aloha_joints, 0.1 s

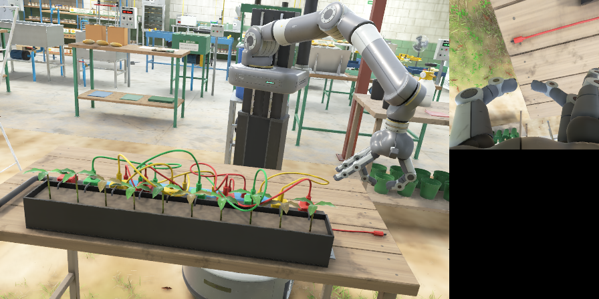R joints -62 69 -23 55 5 73 107, 500 566 126, -4 -1 -100, 4 -100 1, 24, tips 0 -25 158, 30 122 159, 0 23 160, -30 125 157. Torso joints 875. Base. Camera 1640 534 572, -87 -36 -34, -41 91 9
[-1.081, 1.199, -0.398, 0.963, 0.095, 1.278, 1.875, 0.16, 0.000, -0.025, 0.158, 0.030, 0.122, 0.159, 0.000, 0.023, 0.160, -0.030, 0.125, 0.157, 0.875, 0.000, 0.000, 0.000]

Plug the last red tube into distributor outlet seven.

[-1.058, 1.244, -0.424, 0.884, 0.116, 1.341, 1.988, 0.16, 0.000, -0.025, 0.158, 0.030, 0.126, 0.156, 0.000, 0.023, 0.160, -0.030, 0.125, 0.157, 0.875, 0.000, 0.000, 0.000]
